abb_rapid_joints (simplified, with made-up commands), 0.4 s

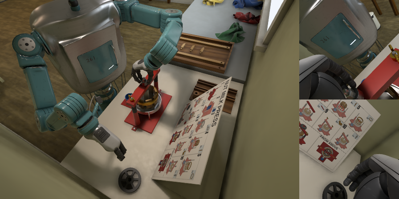R joints 53 21 -18 103 28 -98 15, 594 -215 932, 0 0 -100, 98 18 0, 33, tips 15 23 125, 21 71 125, 4 71 125. L joints 101 14 -82 73 126 -106 -98, 448 55 992, -1 0 -100, 96 27 -1, 24, tips 19 -25 125, 22 -66 126, 4 -64 125. Torso joints 242. Base. Camera 858 -245 1482, -50 39 -78, 67 74 -6
T_ROB_R: MoveAbsJ [53.1,21.3,-18.3,102.7,28.1,-98.4,14.5], v10, fine, tool0;
T_ROB_R: g_MoveTo 32.8;
T_ROB_R: Set_thumb [15.2,23.1,124.6];
T_ROB_R: Set_index [21.1,70.8,125.3];
T_ROB_R: Set_middle [3.7,70.9,125.5];
T_ROB_L: MoveAbsJ [101.4,14.4,-82.0,72.9,125.8,-106.2,-98.1], v10, fine, tool0;
T_ROB_L: g_MoveTo 24.4;
T_ROB_L: Set_thumb [19.0,-25.5,124.9];
T_ROB_L: Set_index [22.1,-65.6,125.6];
T_ROB_L: Set_middle [3.6,-64.1,124.7];
Set_torso [242.0];
Set_base [0.0,0.0,0.0];

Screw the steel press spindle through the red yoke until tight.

T_ROB_R: g_MoveTo 33.2;
T_ROB_R: Set_thumb [15.4,22.0,124.6];
T_ROB_R: Set_middle [3.7,71.0,125.4];
T_ROB_L: MoveAbsJ [101.5,14.4,-82.1,72.9,125.7,-106.2,-97.9], v10, fine, tool0;
T_ROB_L: g_MoveTo 41.0;
T_ROB_L: Set_thumb [15.6,-18.2,124.0];
T_ROB_L: Set_index [21.1,-74.2,125.6];
T_ROB_L: Set_middle [3.6,-73.7,124.7];
Set_base [0.0,0.1,0.0];
